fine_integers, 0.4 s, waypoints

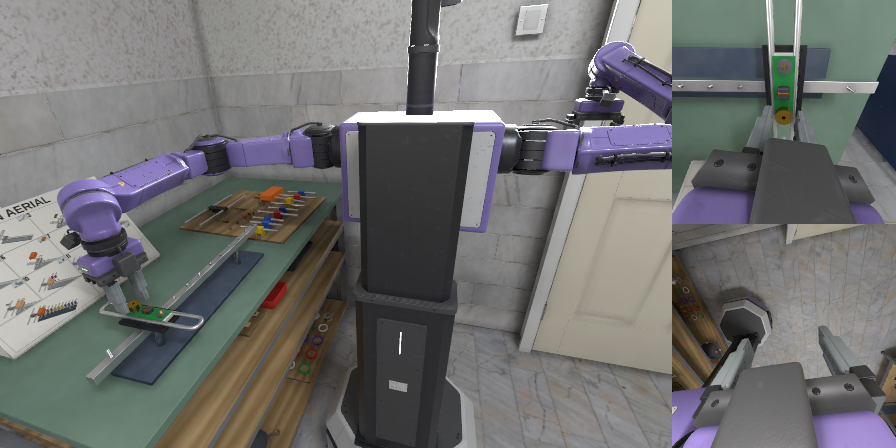R 322 -442 1066, 0 0 -100, 0 -100 0, 94. L -368 523 905, 0 0 -100, -99 16 0, 33. Base. Camera -732 -41 1315, 85 28 -45, 28 -96 -5
32176,-44206,106647,31404,15,33,9400,-36803,52276,90537,-20352,23878,-34,3324,0,0,0

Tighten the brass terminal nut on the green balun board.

32188,-44198,106648,31408,19,37,9400,-36772,52267,90551,-20922,23384,-34,24,70,0,-3
